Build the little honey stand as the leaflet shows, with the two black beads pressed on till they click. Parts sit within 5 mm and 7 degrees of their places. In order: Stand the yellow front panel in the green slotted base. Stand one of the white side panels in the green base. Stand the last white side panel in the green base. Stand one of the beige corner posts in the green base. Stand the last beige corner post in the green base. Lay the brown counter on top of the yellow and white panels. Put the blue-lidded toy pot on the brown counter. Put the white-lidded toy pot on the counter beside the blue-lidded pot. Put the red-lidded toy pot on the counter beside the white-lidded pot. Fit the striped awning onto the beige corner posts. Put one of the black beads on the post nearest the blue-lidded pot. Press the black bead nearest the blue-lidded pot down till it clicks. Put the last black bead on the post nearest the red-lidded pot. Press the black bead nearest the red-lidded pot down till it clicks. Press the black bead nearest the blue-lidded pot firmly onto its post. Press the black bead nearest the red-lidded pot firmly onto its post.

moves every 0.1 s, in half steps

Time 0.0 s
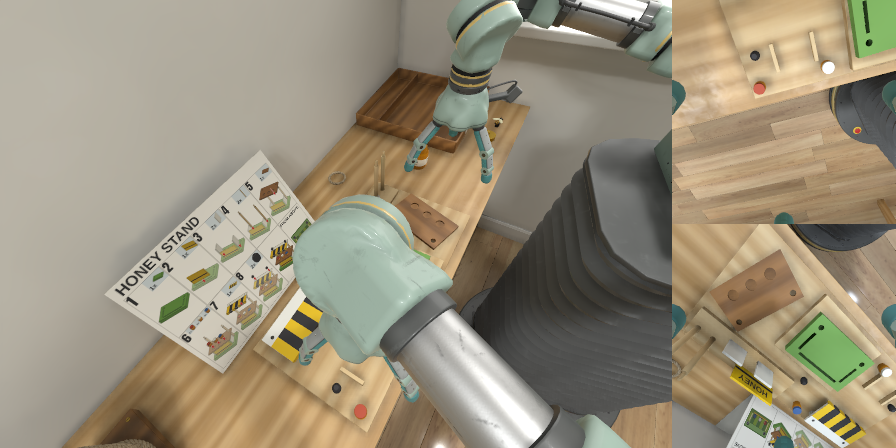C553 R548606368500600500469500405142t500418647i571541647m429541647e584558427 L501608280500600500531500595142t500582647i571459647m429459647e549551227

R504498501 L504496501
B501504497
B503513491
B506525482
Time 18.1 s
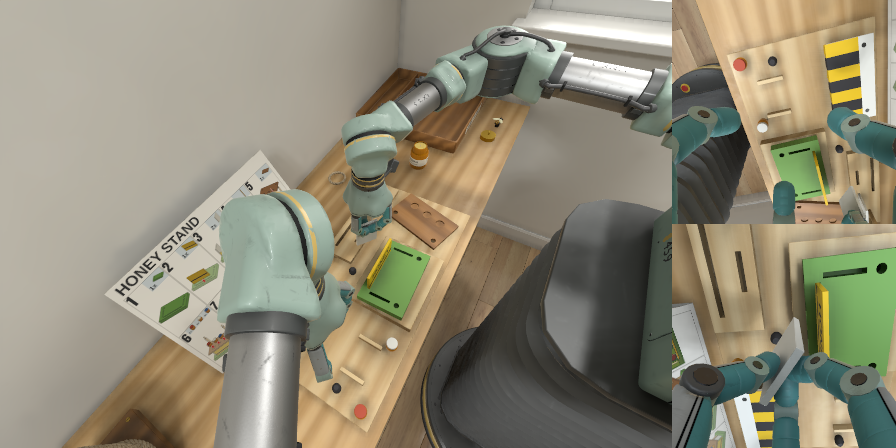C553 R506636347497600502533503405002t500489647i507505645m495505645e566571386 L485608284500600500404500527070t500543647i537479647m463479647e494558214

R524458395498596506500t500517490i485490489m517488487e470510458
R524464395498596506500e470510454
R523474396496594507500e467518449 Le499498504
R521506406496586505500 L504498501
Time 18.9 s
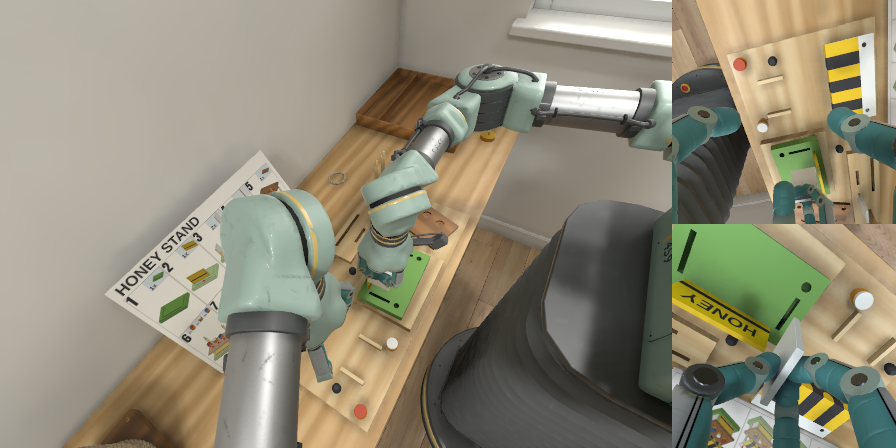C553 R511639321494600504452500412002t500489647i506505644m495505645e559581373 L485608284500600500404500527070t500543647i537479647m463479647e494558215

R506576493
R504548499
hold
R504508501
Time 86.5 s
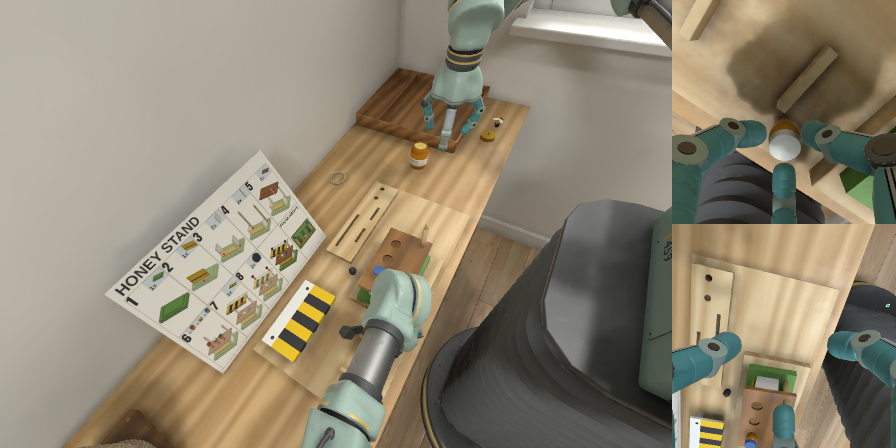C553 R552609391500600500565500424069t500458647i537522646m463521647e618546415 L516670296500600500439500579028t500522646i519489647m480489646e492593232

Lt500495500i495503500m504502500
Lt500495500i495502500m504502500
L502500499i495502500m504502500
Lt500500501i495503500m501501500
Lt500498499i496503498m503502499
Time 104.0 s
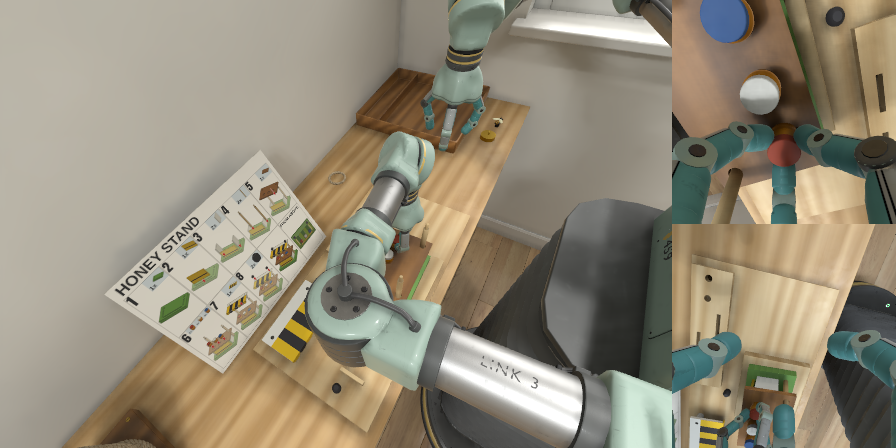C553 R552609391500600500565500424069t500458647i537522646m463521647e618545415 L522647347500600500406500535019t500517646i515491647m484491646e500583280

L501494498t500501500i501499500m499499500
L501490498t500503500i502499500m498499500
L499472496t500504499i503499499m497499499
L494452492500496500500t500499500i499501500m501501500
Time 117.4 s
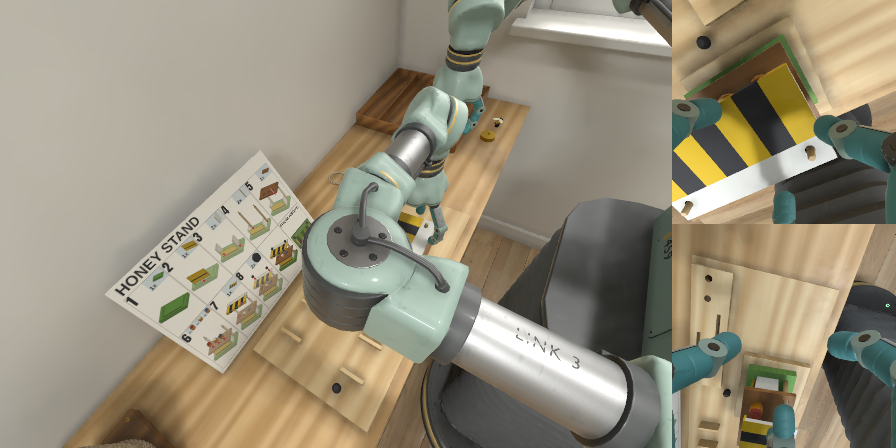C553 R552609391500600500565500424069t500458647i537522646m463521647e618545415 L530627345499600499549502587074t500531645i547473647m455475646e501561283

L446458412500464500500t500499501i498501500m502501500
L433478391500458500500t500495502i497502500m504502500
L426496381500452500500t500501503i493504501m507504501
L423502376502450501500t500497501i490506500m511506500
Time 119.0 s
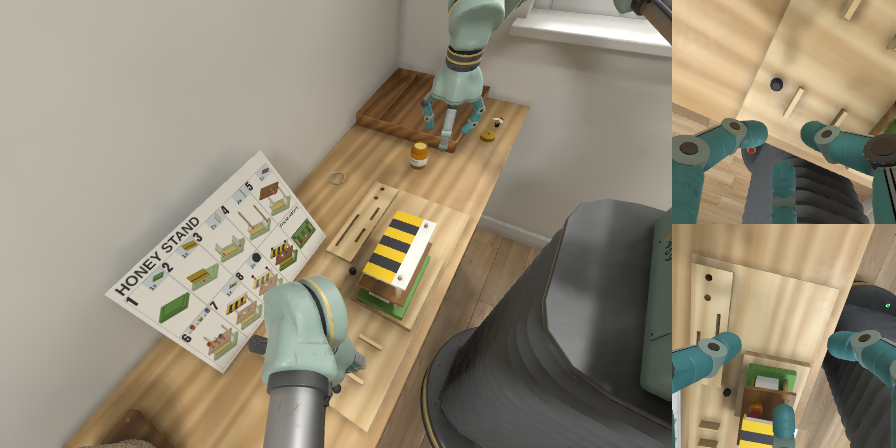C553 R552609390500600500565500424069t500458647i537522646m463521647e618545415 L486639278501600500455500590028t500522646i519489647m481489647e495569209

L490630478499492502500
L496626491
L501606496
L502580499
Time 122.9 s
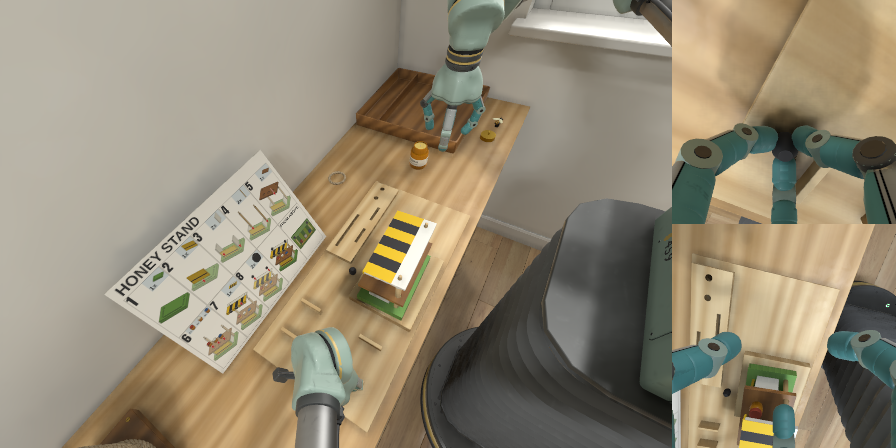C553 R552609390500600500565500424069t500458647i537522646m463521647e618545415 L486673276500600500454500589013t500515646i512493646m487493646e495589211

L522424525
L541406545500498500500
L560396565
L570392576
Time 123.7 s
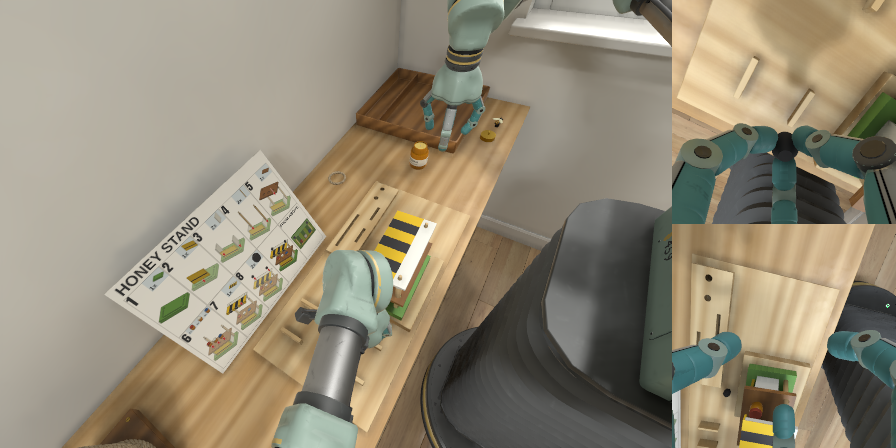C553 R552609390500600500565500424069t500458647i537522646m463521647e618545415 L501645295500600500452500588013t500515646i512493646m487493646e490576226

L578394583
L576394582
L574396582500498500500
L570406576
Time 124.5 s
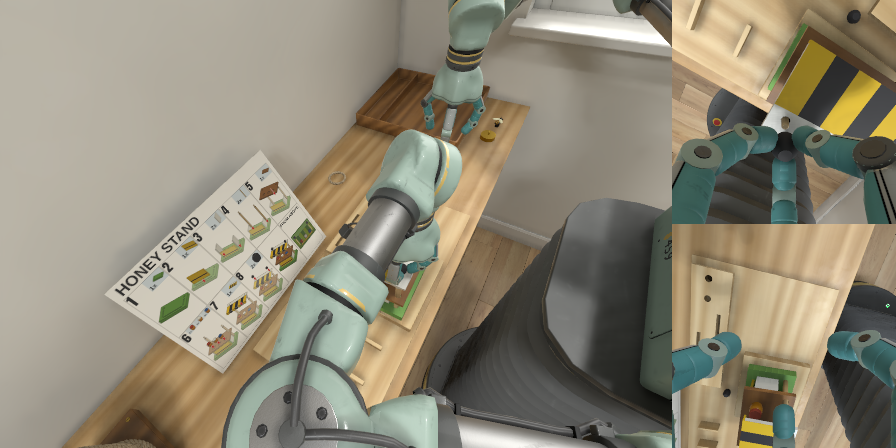C553 R552609391500600500565500424069t500458647i537522646m463521647e618545415 L520623316500600500451500587013t500515646i512493646m487493646e491564252

hold
hold
hold
hold
hold
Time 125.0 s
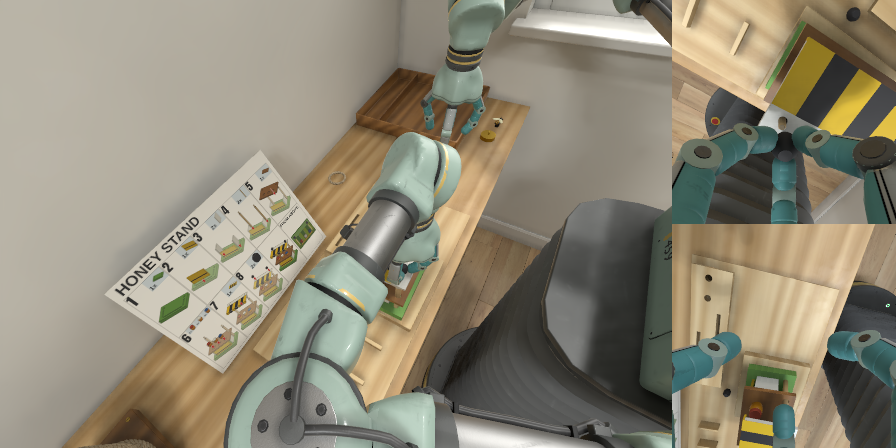C553 R552609391500600500565500424069t500458647i537522646m463521647e618545415 L520624316500600500451500587013t500515646i512493646m487493646e491565252

hold
L499500496
hold
hold
Li488508493m512508493
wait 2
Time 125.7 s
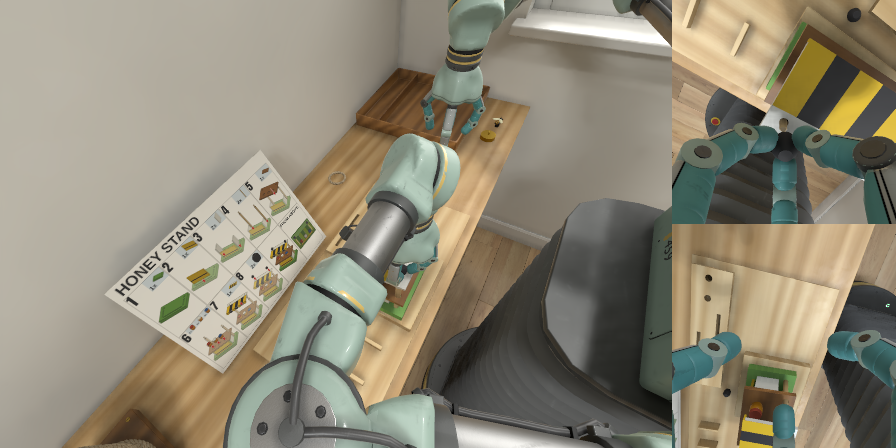C553 R552609391500600500565500424069t500458647i537522646m463521647e618545415 L520624316500600500451500587013t500515646i512494646m487493646e491565252

L501500498
L499504498
L499508498
L497512497
L498512499
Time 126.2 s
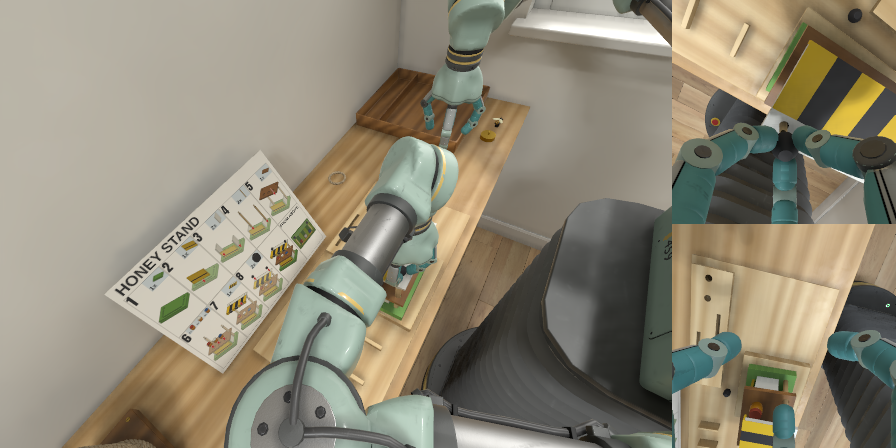C553 R552609391500600500565500424069t500458647i537522646m463521647e618545415 L520625316500600500451500587013t500515646i512494646m487493646e491566252

L498514499
L500514500
L501514498
L501510498
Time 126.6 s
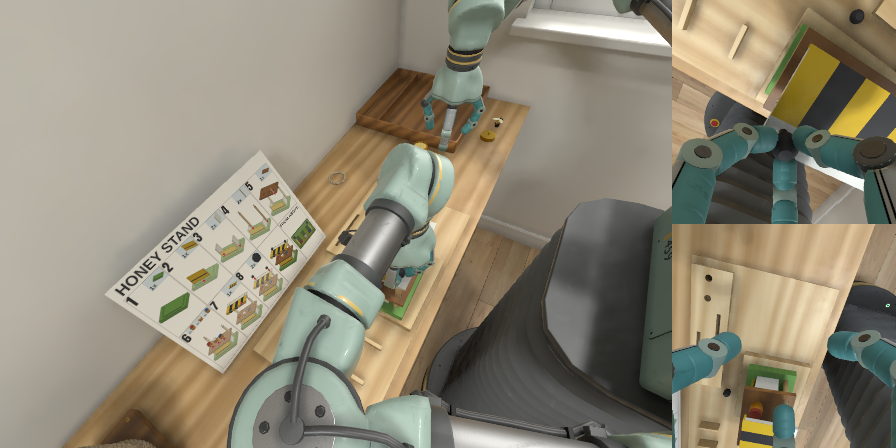C553 R552609391500600500565500424069t500458647i537522646m463521647e618545415 L519628316500600500451500587013t500515646i512494646m487493646e490568252

hold
hold
hold
L503498497
L508500494t500488494i486509492m515509491
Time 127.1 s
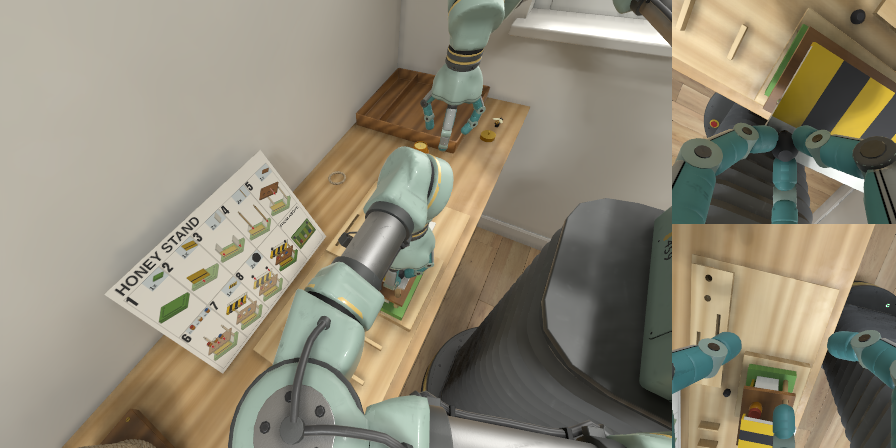C553 R552609391500600500565500424069t500458647i537522646m463521647e618545415 L519629316500600500451500587013t500515646i512494646m487493646e490568252

L513502491t500491496i489507494m512507494
Lt500497499i496502498m504502498
Lt500501500i500499500m499500500
L501496498t500502500i502499500m498499500
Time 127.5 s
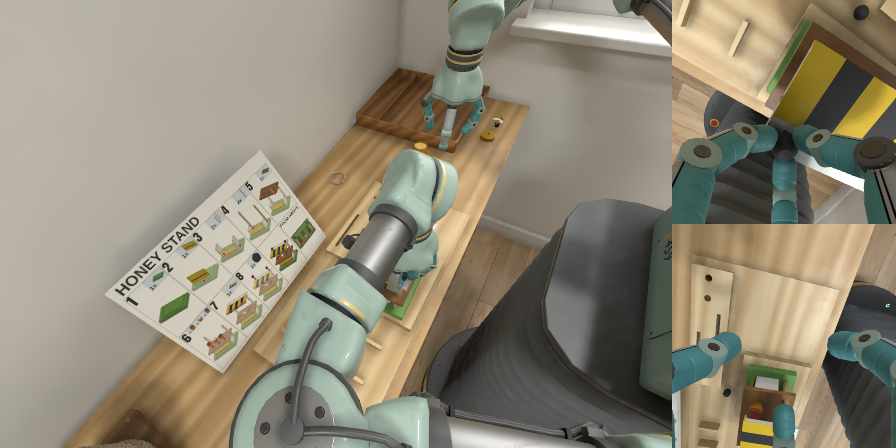C553 R552609391500600500565500424069t500458647i537522646m463521647e618545415 L521629315500600500451500587015t500516646i513493647m486493646e490569252

L498492501t500502500m498499500
L498478501
L500466500t500496500i496502500m504501500
L501466498
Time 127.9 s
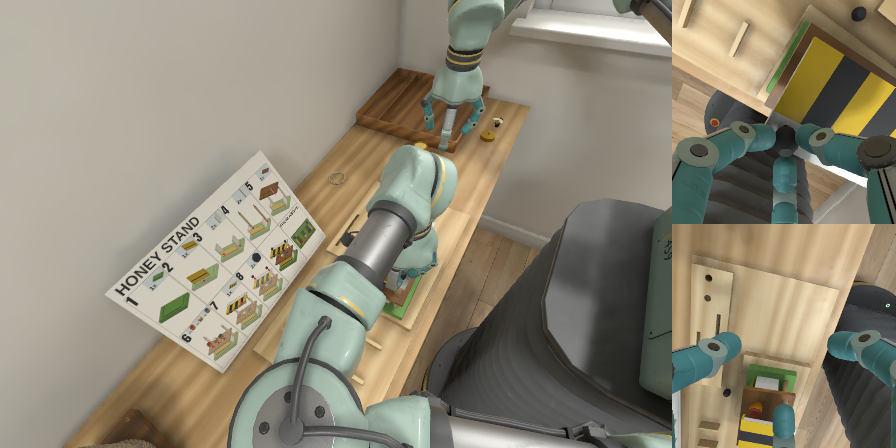C553 R552609391500600500565500424069t500458647i537522646m463521647e618545415 L520627316500600500451500587017t500518646i514493647m485492646e490567252

L501476498t500496500i496502500m504502500
Lt500496500i495502500m504503500
L501498498t500496500i495502500m504503500
L501508498t500496500i495502500m504502500
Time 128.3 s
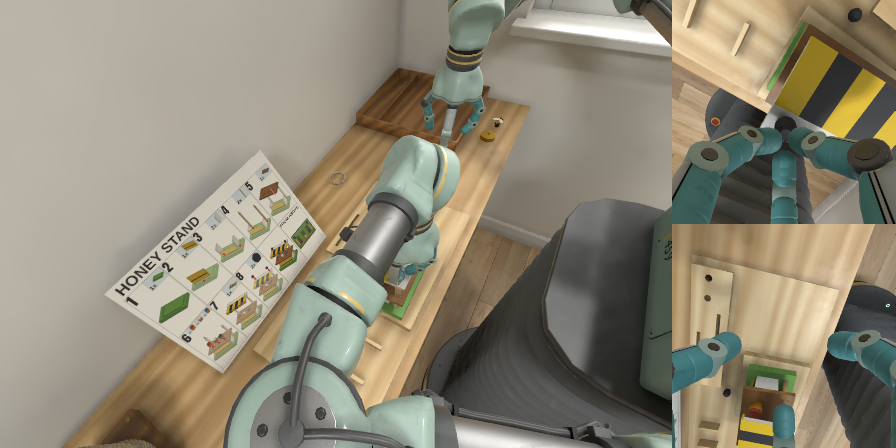C553 R552609391500600500565500424069t500458647i537522646m463521647e618545415 L520624316500600500451500587006t500512646i508495647m490495647e491566252

L502516499t500496500i495503500m505502500
L502520499t500496500m505502500
L503522497t500495500
Lt500496500i498501499m504502499
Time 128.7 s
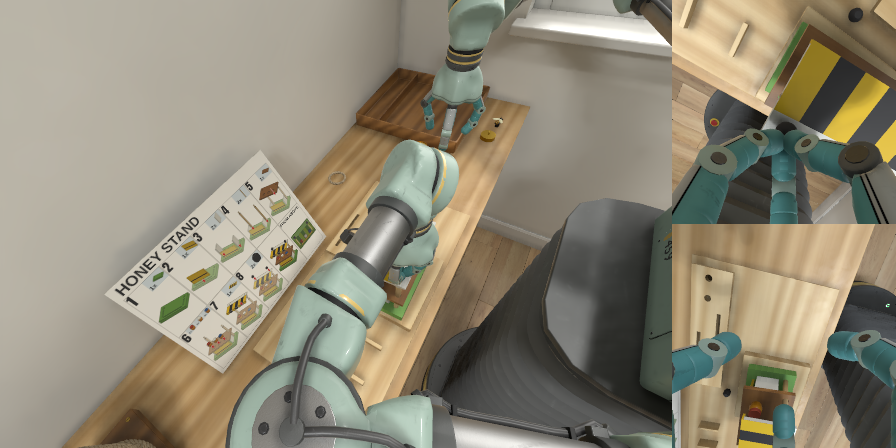C553 R552609391500600500565500424069t500458647i537522646m463521647e618545415 L520626316500600501451500587000t500507646i507496648m493495648e490567252

Lt500497498i492506495m507505495
L501516496498500499500t500497498i490507494m509506494
hold
Lt500496498
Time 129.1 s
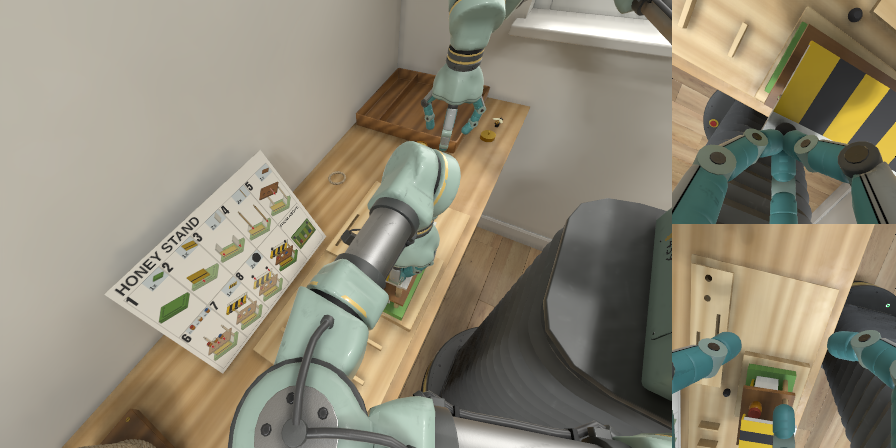C553 R552609391500600500565500424069t500458647i537522646m463521647e618545415 L520626316500600501451499587000t500507646i507495648m493496648e490567252

hold
L501514496
L501502496
L501490496t500496498
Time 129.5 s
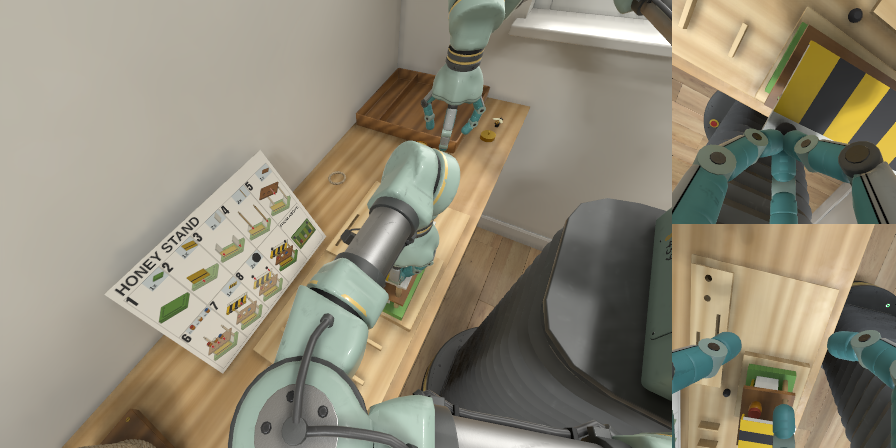C553 R552609391500600500565500424069t500458647i537522646m463521647e618545415 L520626316500600501451499587000t500507646i506495648m493496647e490567252

L501486496t500501499i496503496m504502496
L501482496t500509500i506497498m494497499
L501466498t500514501i513492499m487492500
L497456503500496500500t500503501i505497500m496497501
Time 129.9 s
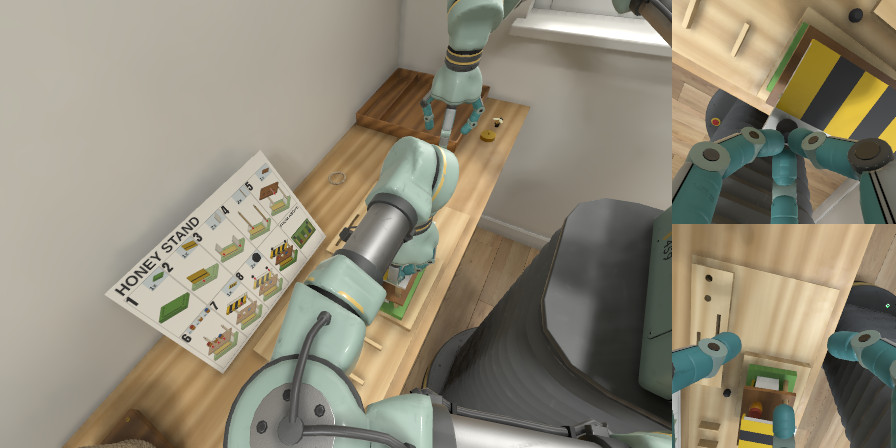C553 R552609391500600500565500424069t500458647i537522646m463521647e618545415 L520624316500600500451500587009t500515646i510494646m489494646e491565252

L475462528500484500500t500507501i509495501m492495501
L451482555500472500500t500504500i506497500m495497500
L429506580500460500500
L415524592500452500500i503498500
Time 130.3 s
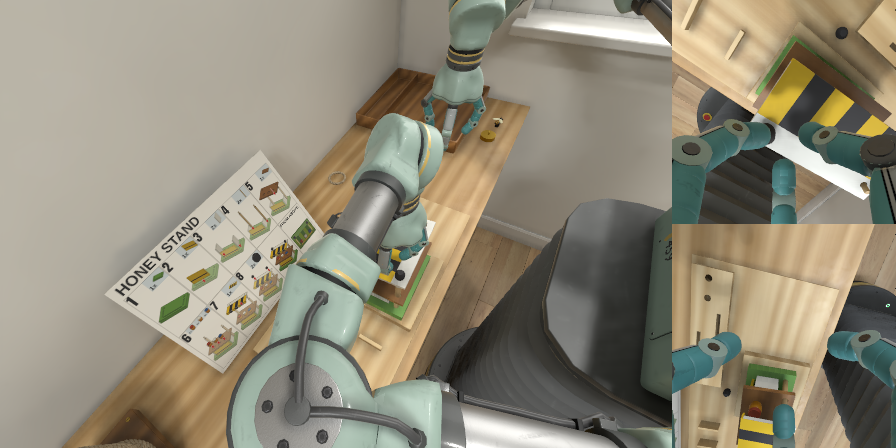C553 R552609390500600500565500424069t500458647i537522646m463521647e618545415 L514620322500600500441500581026t500521647i518490646m482490647e492563256

L412540596500450500500
L416554590501452502500
L428576577501458502500
L441596562501464502500
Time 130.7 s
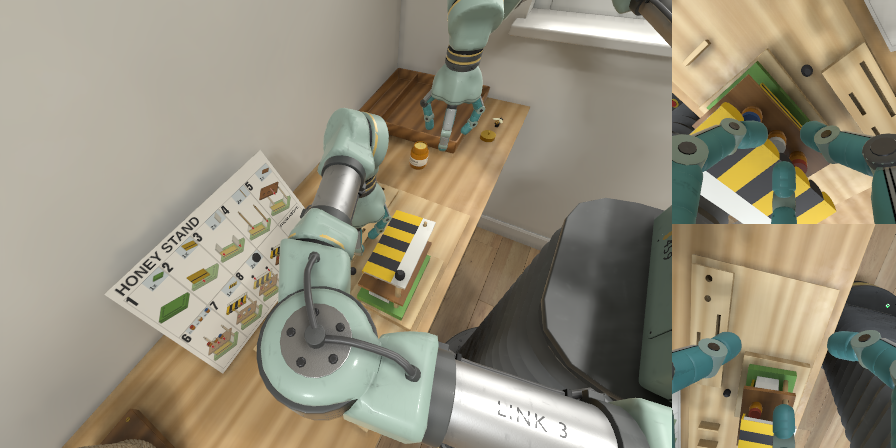C553 R552609391500600500565500424069t500458647i537522646m463521647e618545415 L501628337501600499422501563028t500522647i519489646m481489647e494568267

L459618542501476502500
L474630524501484502500
L489632509
L498626501
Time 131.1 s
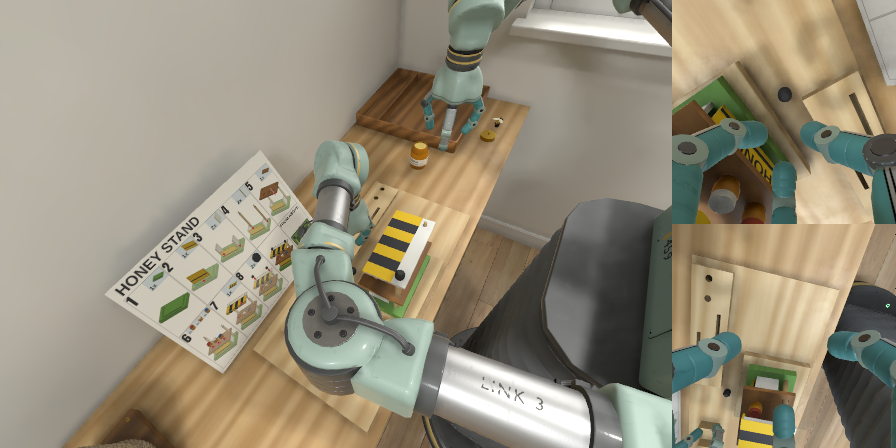C553 R552609391500600500565500424069t500458647i537522646m463521647e618545415 L496647343500600500416500554028t500522647i519489646m481489647e496580273

L501604498
L501580496500500500500
L501548498
hold
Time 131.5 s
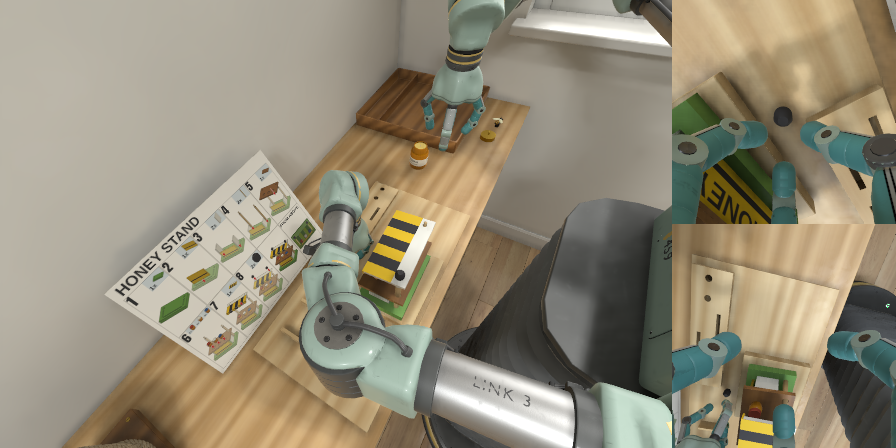C553 R552609391500600500565500424069t500458647i537522646m463521647e618545415 L495662343500600499415500553028t500522647i519489646m481489647e498589274

L502506499
hold
hold
L503510497
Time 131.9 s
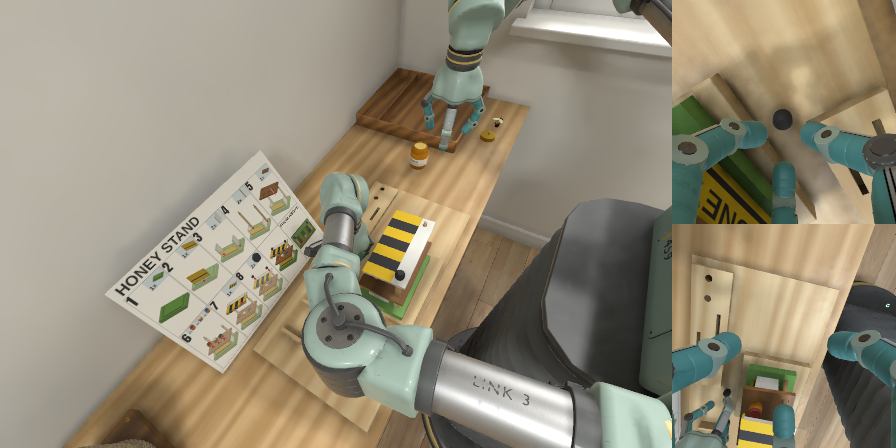C553 R552609391500600500565500424069t500458647i537522646m463521647e618545415 L496663343500600499415500553028t500522647i519489646m481489647e498590274

L503524497
L501540496
L501550496
L501548496
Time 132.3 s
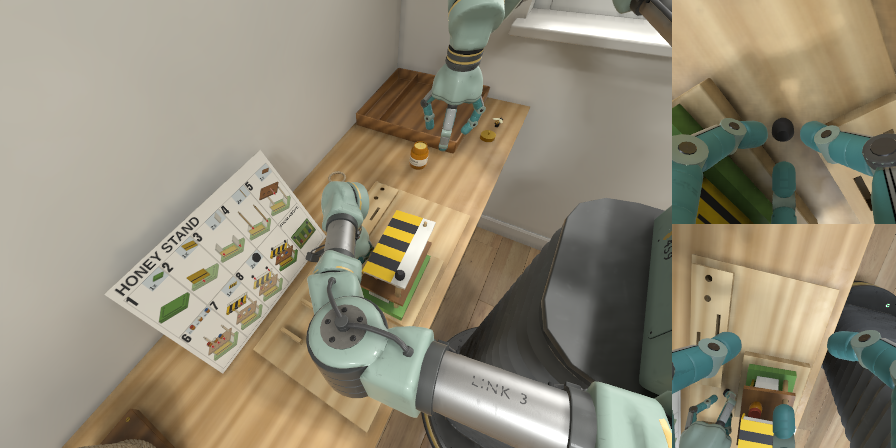C553 R552609391500600500565500424069t500458647i537522646m463521647e618545415 L496669343500600499415500553028t500522647i519489646m481489647e499593274

L501542496t500496500i497502500m504502500
L501526496t500495500i496502500
L501516496t500495500i496502500m504502500
Lt500495500i496502500m504503500
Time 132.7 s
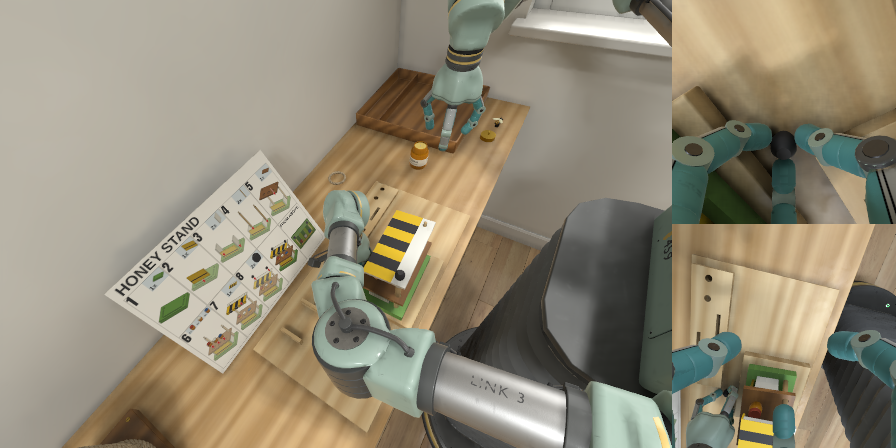C553 R552609391500600500565500424069t500458647i537522646m463521647e618545415 L496674343500600499415500553020t500517647i516491646m484491647e500597275

Lt500495500i496502500m504503500
Lt500495500i496502500m504503500
Lt500499499i499501499m502501499
Lt500496497i494504496m507504496
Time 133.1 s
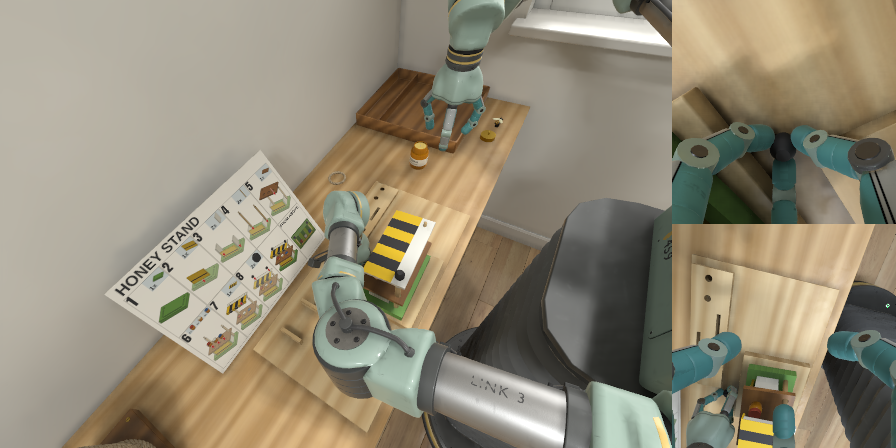C553 R552609391500600500565500424069t500458647i537522646m463521647e618545415 L496674343500600500415500553016t500515647i514491647m486492647e500597275

Lt500491495i489507493m512506493
Lt500489495i487508493m514508492
hold
hold
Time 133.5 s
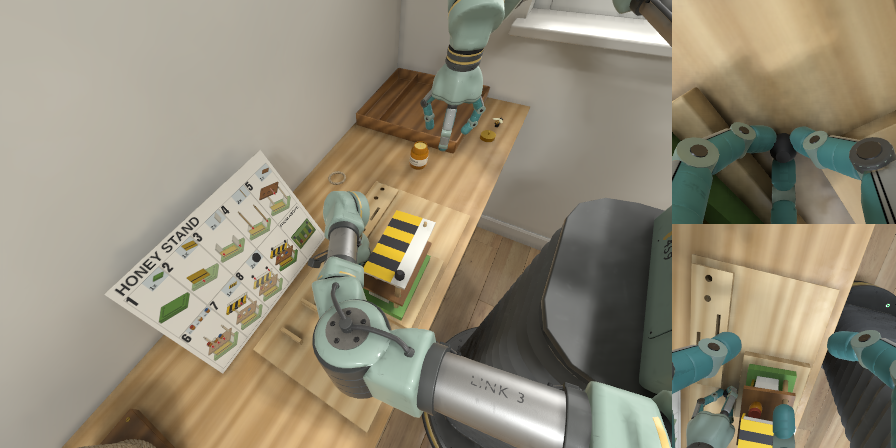C553 R552609391500600500565500424069t500458647i537522646m463521647e618545415 L496674343500600500415500553013t500514646i513492646m487492646e500597275

L501476496
L501452496
L501418498
L502392499
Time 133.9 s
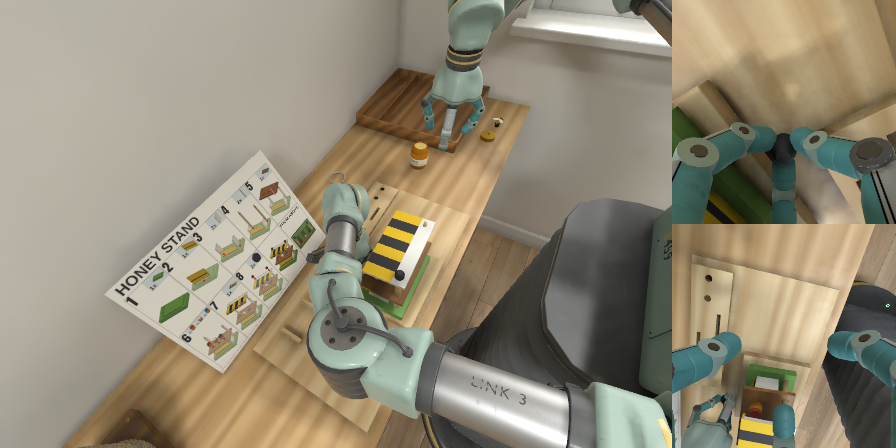C553 R552609391500600500565500424069t500458647i537522646m463521647e618545415 L496667343500600500415500553013t500514646i513492646m487492646e499594274

L501372498
L503360497e486422498
L509356498500502500500
L520356497500504500500
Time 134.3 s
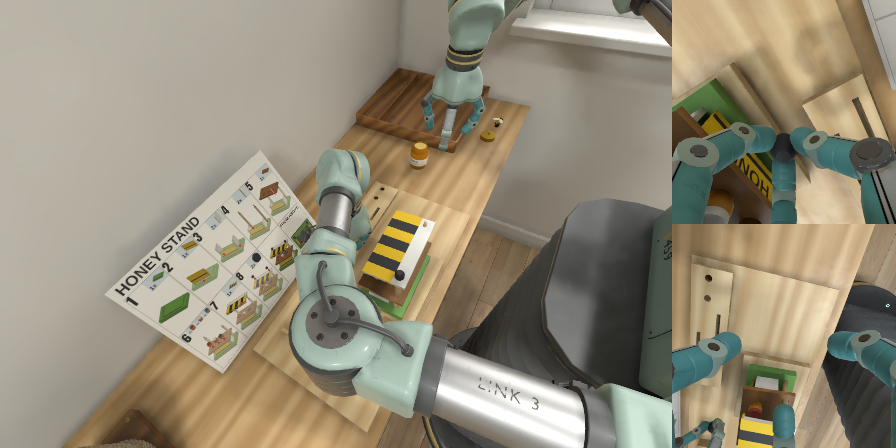C553 R552609391500600500565500424069t500458647i537522646m463521647e618545415 L496646343500600500416500554013t500514646i513492646m487492646e496582273

L542364499500510500500
L566376502501516498500
L595400504501522498500
L615424504500526500500
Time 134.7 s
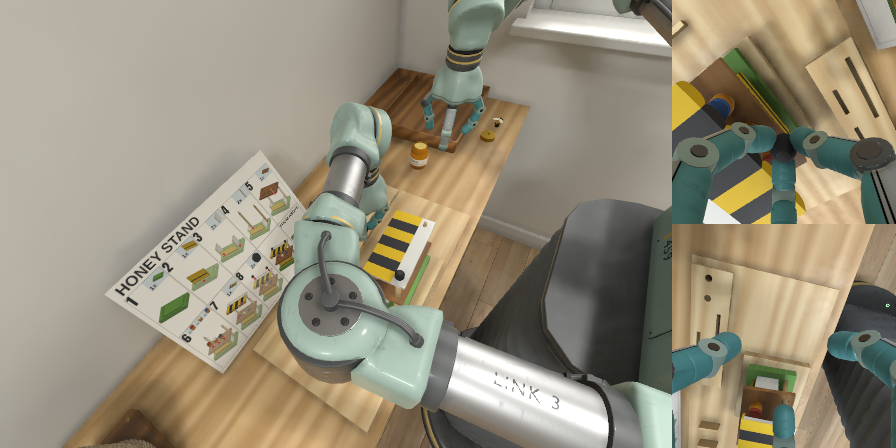C553 R552609391500600500565500424069t500458647i537522646m463521647e618545415 L506628344500600500420500560013t500514646i513492646m487492646e496569273

L630444504500528500500
L636456506500530500500
L636466506498530499500
L626476505500528500500
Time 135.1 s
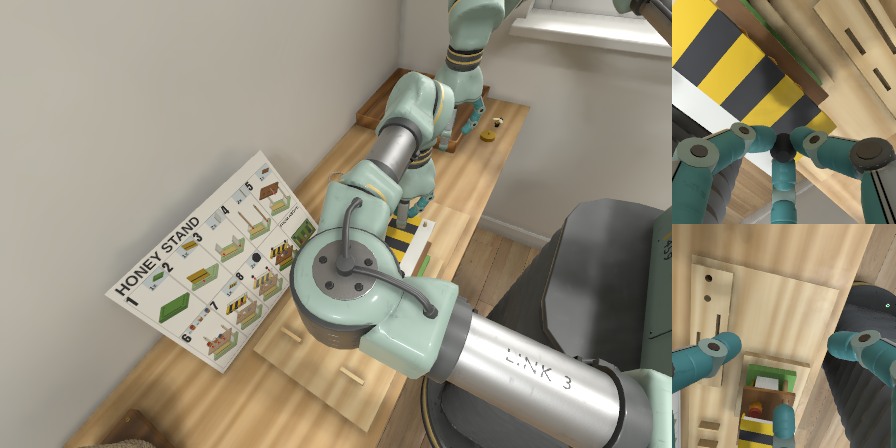C553 R552609391500600500565500424069t500458647i537522646m463521647e618545415 L527621345499600500431500572013t500514646i513492646m487492646e499564279

L593498502500522500500
L558518500
L528524498
L509516496501502498500
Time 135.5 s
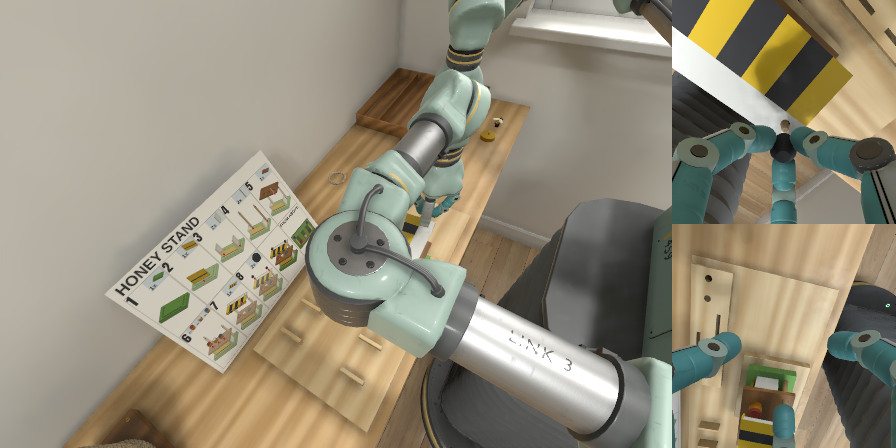C553 R552609391500600500565500424069t500458647i537522646m463521647e618545415 L536623346499600500436500577013t500514646i513492646m487492646e502565284

hold
Li488506493m512509493
hold
hold
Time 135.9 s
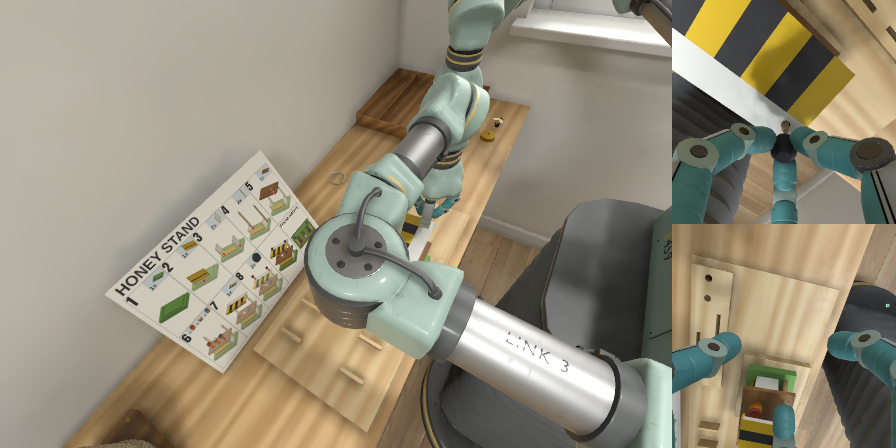C553 R552609391500600500565500424069t500458647i537522646m463521647e618545415 L536624346500600500437500577013t500514646i512492645m487493646e502566284

L501500498
L501506498
L498510499
L498512499
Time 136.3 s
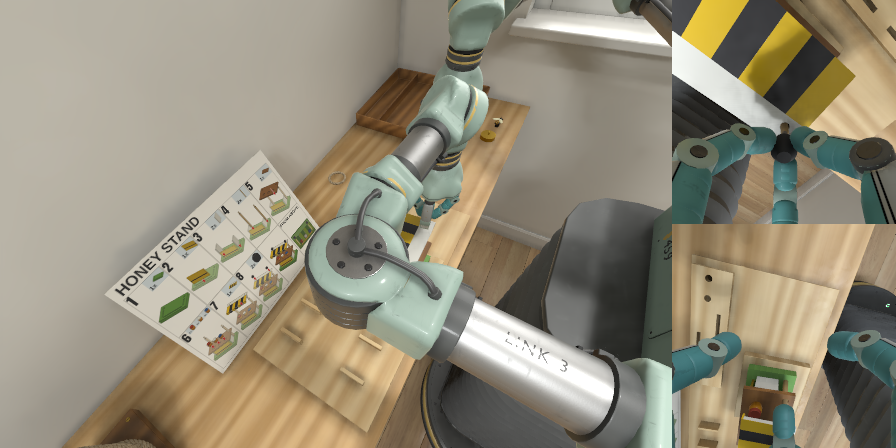C553 R552609391500600500565500424069t500458647i537522646m463521647e618545415 L536625346500600500437500577013t500514646i512492645m487493646e502566285

L498512499
L500512500t500490495i490507495m513507493
L501514498
L501514498
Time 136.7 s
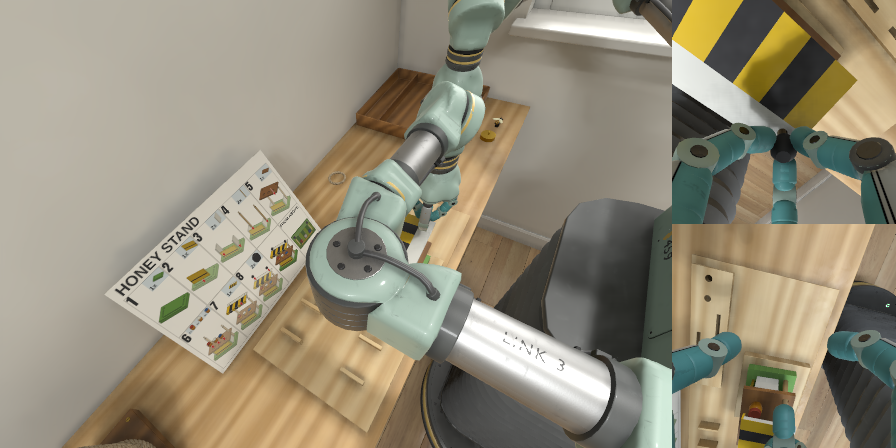C553 R552609391500600500565500424069t500458647i537522646m463521647e618545415 L536627346500600500437500577013t500514646i513492646m487493646e502568285

L501512496
hold
hold
hold
hold
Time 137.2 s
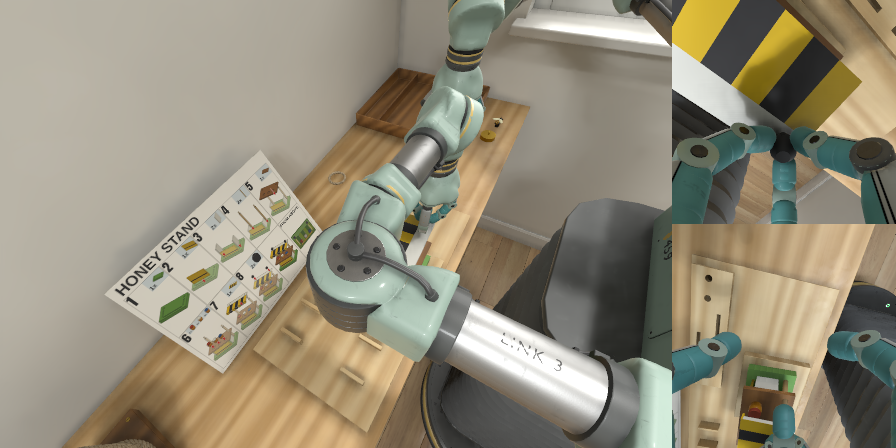C553 R552609391500600500565500424069t500458647i537522646m463521647e618545415 L536629346500600500437500577013t500514646i513492646m487493646e502569285

L504500495t500489495i487508493m514508492
L507500491t500488494i486509492m515509491
L509502490
L511500491t500491495i489507494m512507493
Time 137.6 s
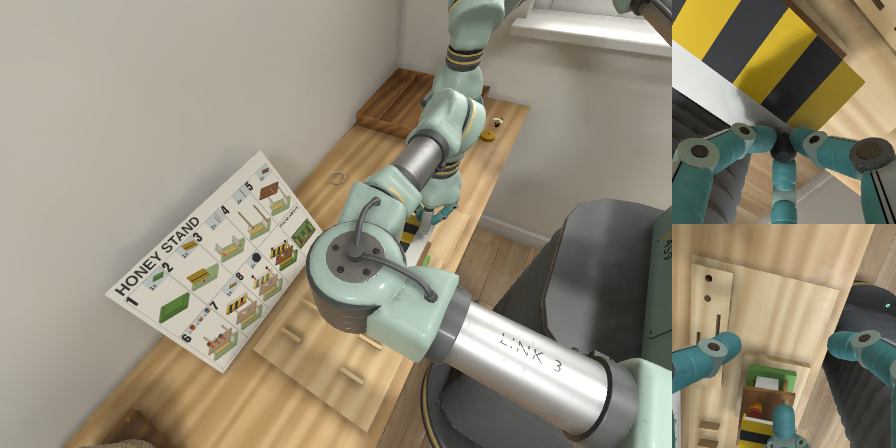C553 R552609391500600500565500424069t500458647i537522646m463521647e618545415 L537629345500600500437500577013t500514646i513492646m487493646e501569285

Lt500497498i496502498m504502498
L504498495t500501500i501500500m499500500
L501496498t500502500i502499500m498499500
L499490498t500502500i502499500m498499500
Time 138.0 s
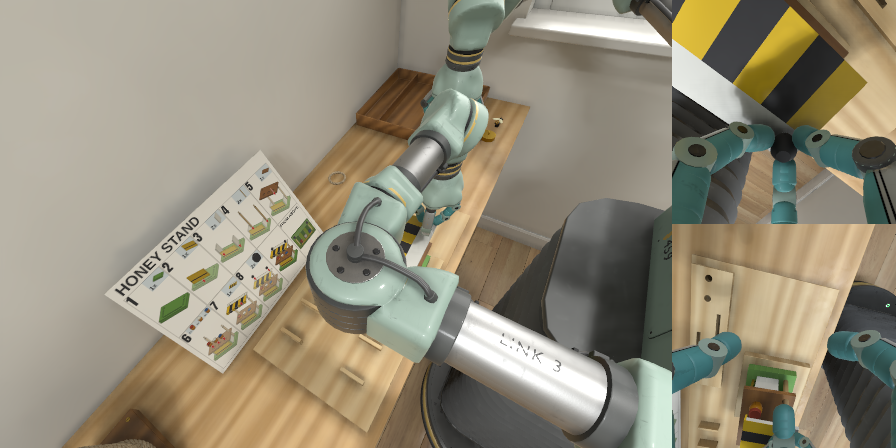C553 R552609391500600500565500424069t500458647i537522646m463521647e618545415 L537629345500600500437500577017t500516646i515492646m485492646e501570285

L499476498
L499464498i497502500m504502500
L499464498
Lt500501500
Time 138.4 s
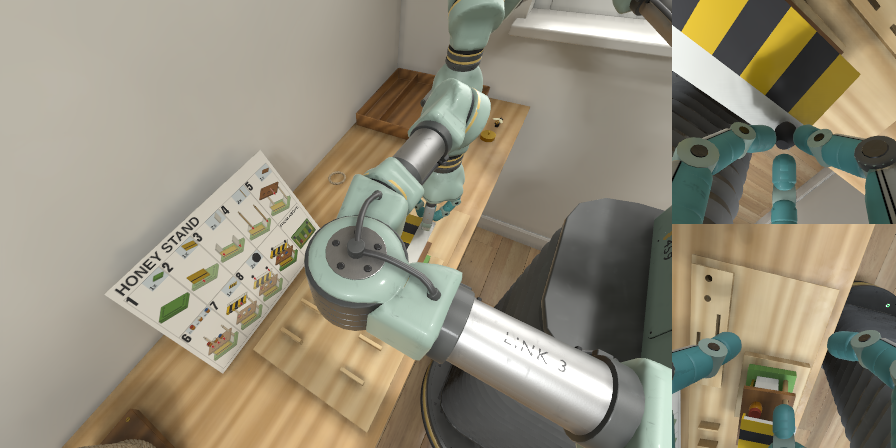C553 R552609391500600500565500424069t500458647i537522646m463521647e618545415 L537625345500600500437500577014t500517646i513493646m488493647e502567284

Li496502500m504502500
L501498498m504502500
L501508498i497502500m504502500
L501516496i496502500m504502500
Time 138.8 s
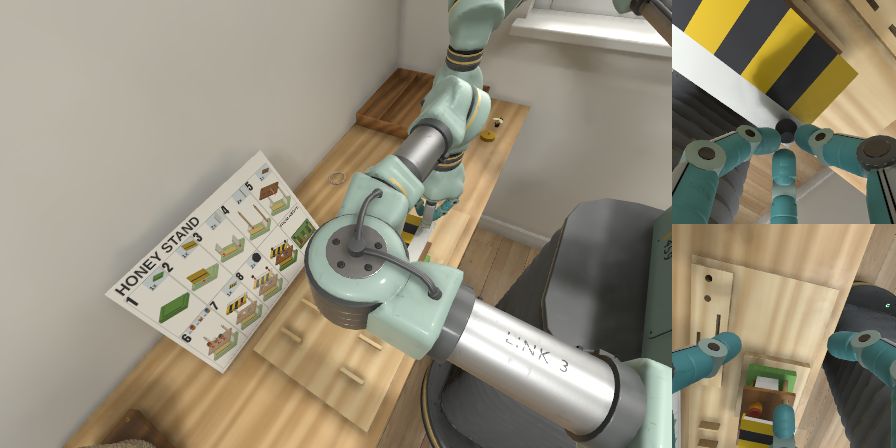C553 R552609391500600500565500424069t500458647i537522646m463521647e618545415 L537625345500600500437500577009t500518646i510494646m492495647e502566284

L501520496t500501500i496502500m504502500
L501520496i496502500m504503500
L501514496i496502500
Lt500498499i497502498m504502497
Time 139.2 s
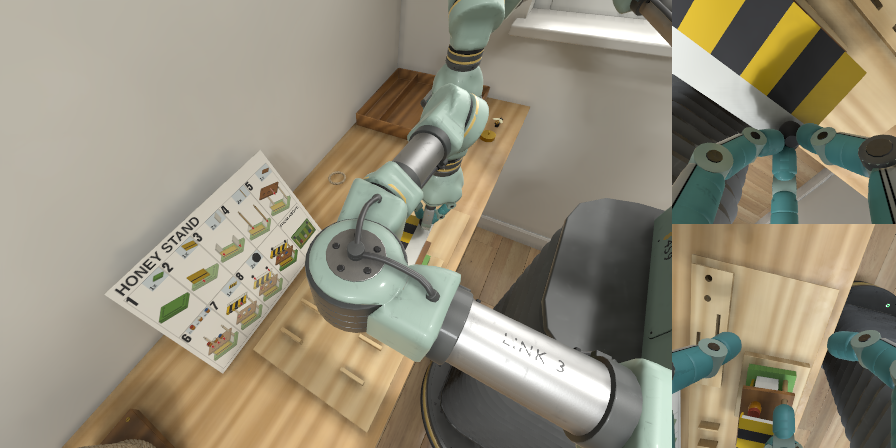C553 R552609391500600500565500424069t500458647i537522646m463521647e618545415 L537627345500600500437500577007t500519646i507496647m494497648e501568284

Lt500494498i493504496m507504495
Lm507503495
Li494504496
hold
L501506496
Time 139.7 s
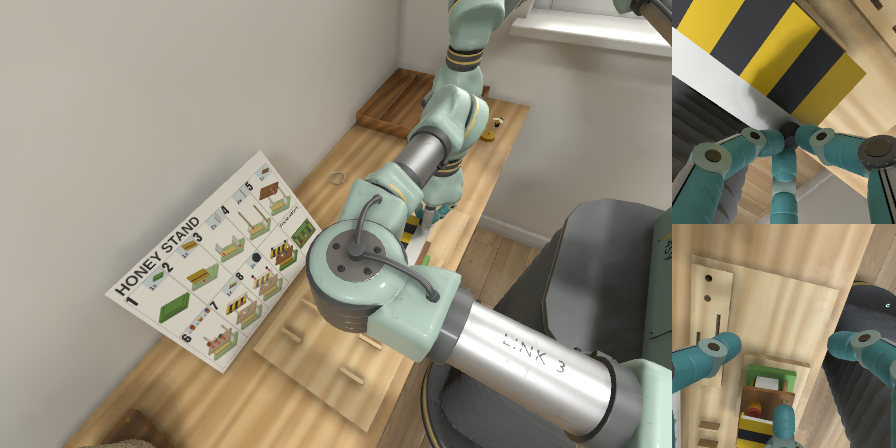C553 R552609391500600500565500424069t500458647i537522646m463521647e618545415 L537628345500600501437499577006t500518646i507496646m494497646e501568284

L501512496
L501516496e499524502
L501518496e501522502
hold
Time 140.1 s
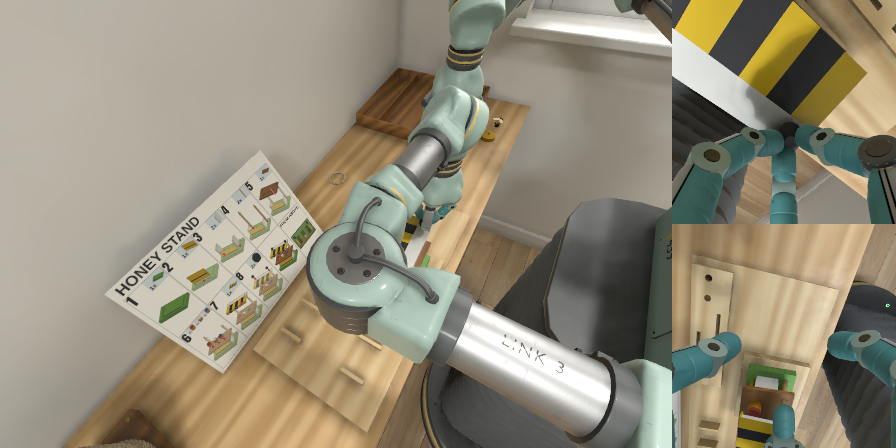C553 R552609391499600500565500424069t500458647i537522646m463521647e618545415 L537628345500600501437499577006t500518646i507495646m494497646e501569284

L501514496498500499500
hold
hold
hold
L501494496
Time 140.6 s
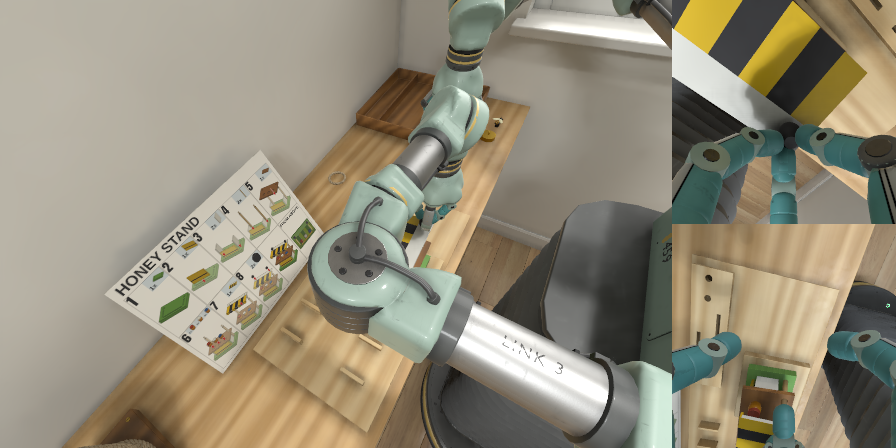C553 R552609391500600500565500424069t500458647i537522646m463521647e618546415 L537628346499600501437499577006t500518646i507495646m495497646e502569285

L501478496t500496499i495503498m505503498
L501472496t500499499i498501499m502501499
L501470496t500501500i501500500m499499500
L502460494t500503500i502499500m498498500
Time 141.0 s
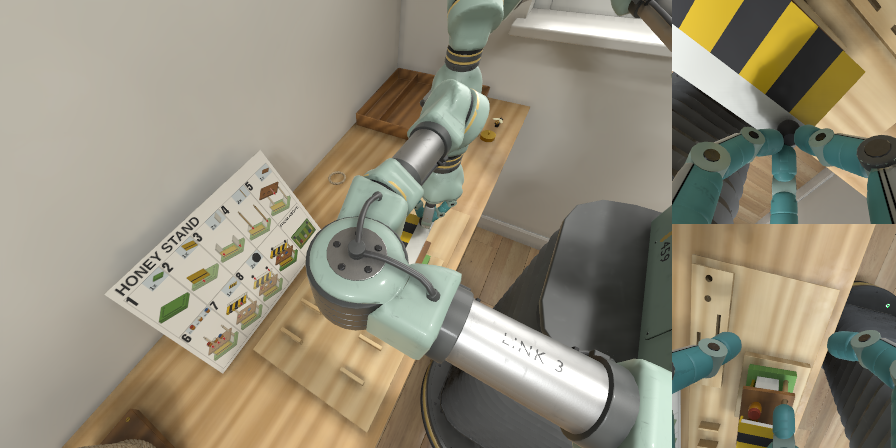C553 R552610391500600500565500424069t500458647i537522646m463521647e618546415 L537626345500600500437500577006t500517645i508495647m494497646e502567285

L495450488500498500500t500501500i499500499m500499500
L473446465500490500500t500502500i499500499m499499500
L447452437500482500500t500507500i509495499m489494500
L426464410500476500500t500516501i517490500m480489500
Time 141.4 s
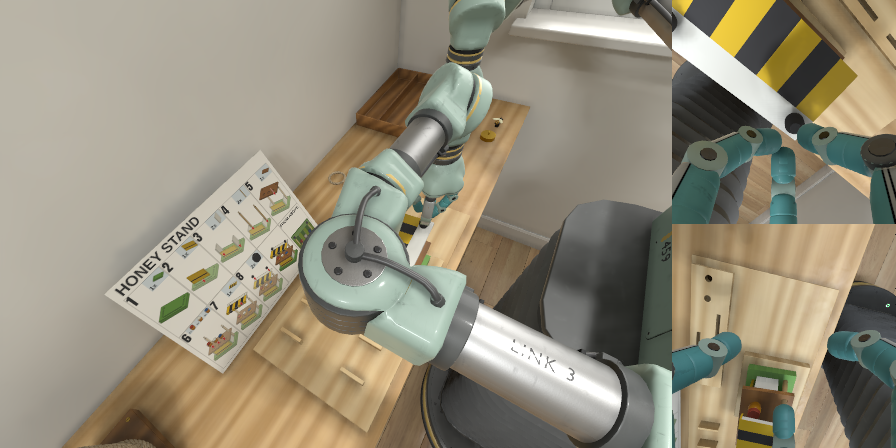C553 R552609391499600500565500424069t500458647i537522646m463521647e618546415 L534619342500600500434500575012t500521646i510494646m492495646e500562280

L414474394500472500500t500523501i524487501m474486501
L408480386500470500500t500521501i522488501m477487501
L406482384500468500500t500512500
L408482386500468500500t500502500
